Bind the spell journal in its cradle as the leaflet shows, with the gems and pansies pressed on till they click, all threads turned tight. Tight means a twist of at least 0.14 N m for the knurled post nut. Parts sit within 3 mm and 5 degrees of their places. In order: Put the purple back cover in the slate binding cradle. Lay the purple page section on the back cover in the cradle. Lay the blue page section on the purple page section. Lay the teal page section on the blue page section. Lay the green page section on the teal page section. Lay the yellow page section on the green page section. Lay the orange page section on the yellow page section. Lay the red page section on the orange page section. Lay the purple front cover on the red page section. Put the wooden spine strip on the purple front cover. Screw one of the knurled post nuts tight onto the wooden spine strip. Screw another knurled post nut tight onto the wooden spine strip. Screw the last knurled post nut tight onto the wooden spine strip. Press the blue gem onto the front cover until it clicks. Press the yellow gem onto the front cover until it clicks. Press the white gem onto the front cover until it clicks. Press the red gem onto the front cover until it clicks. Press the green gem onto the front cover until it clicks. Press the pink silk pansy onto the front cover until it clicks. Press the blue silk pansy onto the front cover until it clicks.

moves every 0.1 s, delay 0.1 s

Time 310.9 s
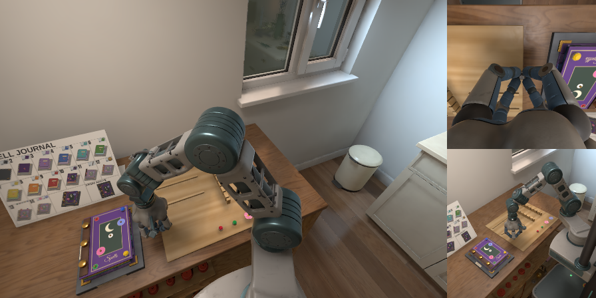C543 R437671338501600500407501538013t500485658i516500658m500516658r484500658e491563326

R444501496
R445500496
R445499496
R447500496
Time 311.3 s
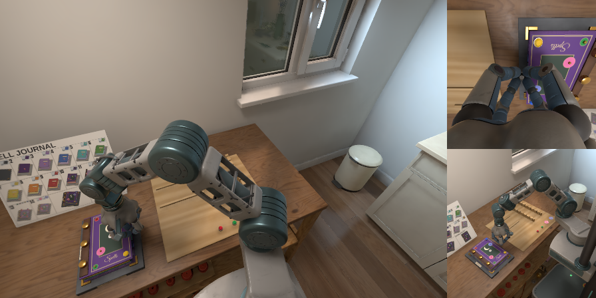C543 R414671336501600499407501537013t500485658i516500658m500516658r484500658e473571325

R458505497
R472509498
R487509499
R496507500
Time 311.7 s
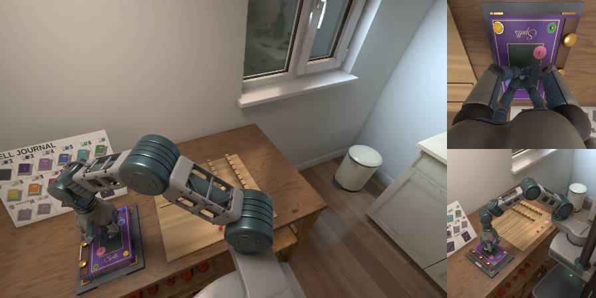C543 R399674335501600500407501537013t500485658i516500658m500516658r484500658e462577324

R500504500
hold
hold
hold
